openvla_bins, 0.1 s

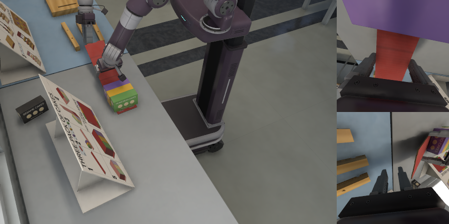R -378 -337 1458, -1 95 31, 57 26 -78, 30. L -275 -186 1392, -30 20 93, -87 35 -35, 89. Base. Camera 1888, 6 -63 -78

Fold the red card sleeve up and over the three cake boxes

133 139 126 128 128 128 81 129 128 127 132 127 129 231 128 128 128
